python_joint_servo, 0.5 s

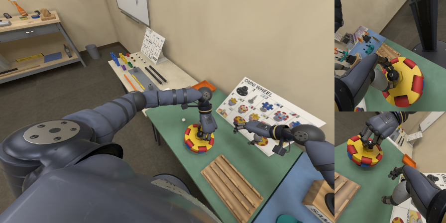R joints 39 53 -49 104 79 -60 -28, 500 -200 979, 0 0 -100, 45 89 0, 62, tips 15 8 124, 24 85 125, 6 85 125, -10 40 66, -21 39 60. L joints 55 18 -70 83 94 -84 -78, 429 -8 953, -1 -1 -100, 71 70 -1, 34, tips 14 -21 125, 24 -70 125, 6 -70 125, -10 -42 56, -22 -41 51. Torso joints 819. Base. Camera 115 34 1520, 51 28 -81, 47 -88 0
right.servo_j([0.686, 0.929, -0.852, 1.807, 1.378, -1.047, -0.496])
right.gripper.move(0.062)
right.move_thumb(0.015, 0.008, 0.124)
right.move_index(0.024, 0.085, 0.125)
right.move_middle(0.006, 0.085, 0.125)
right.move_ring(-0.010, 0.040, 0.066)
right.move_little(-0.021, 0.039, 0.060)
left.servo_j([0.967, 0.321, -1.222, 1.452, 1.632, -1.475, -1.367])
left.gripper.move(0.034)
left.move_thumb(0.014, -0.021, 0.125)
left.move_index(0.024, -0.070, 0.125)
left.move_middle(0.006, -0.070, 0.125)
left.move_ring(-0.010, -0.042, 0.056)
left.move_little(-0.022, -0.041, 0.051)
torso.move(0.819)
base.move(0.000, 0.000, 0.000)

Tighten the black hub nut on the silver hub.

right.servo_j([0.685, 0.929, -0.852, 1.806, 1.378, -1.047, -0.497])
right.move_middle(0.006, 0.086, 0.125)
right.move_little(-0.021, 0.040, 0.059)
left.servo_j([0.779, 0.530, -1.155, 1.879, 1.056, -1.079, -0.204])
left.gripper.move(0.043)
left.move_thumb(0.015, -0.018, 0.125)
left.move_index(0.024, -0.076, 0.125)
left.move_middle(0.006, -0.076, 0.125)
left.move_ring(-0.010, -0.041, 0.062)
left.move_little(-0.022, -0.039, 0.056)
